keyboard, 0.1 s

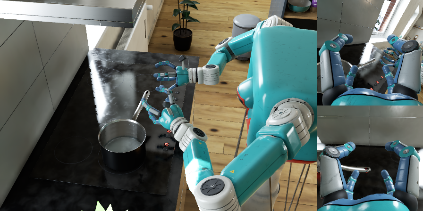R -12 927 1262, -99 10 7, 12 71 70, 79, tips 0 -46 123, 46 0 122, 0 46 123, -46 0 123. L -15 831 998, -52 -5 85, 38 -91 18, 89, tips 0 51 123, 51 0 123, 0 -51 123, -51 0 123. Camera 1132, -1 65 76, 100 1 0

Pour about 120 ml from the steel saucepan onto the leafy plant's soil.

R> d2 r7 w22 q1 L> d5 f13 w15 k1 q4 j1
